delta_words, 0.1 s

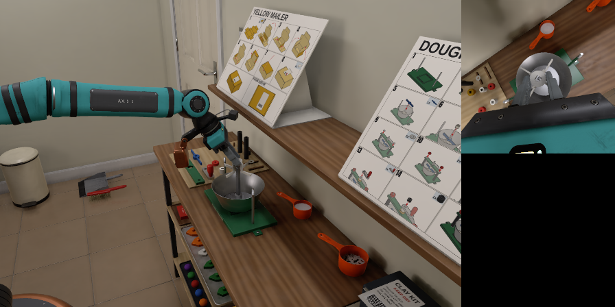R 3 536 1026, 55 83 4, 4 2 -100, 31. Base. Camera 722, -1 45 89, 100 2 0

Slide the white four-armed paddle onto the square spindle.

R down 7 tipaway 0 close 30 B500500500
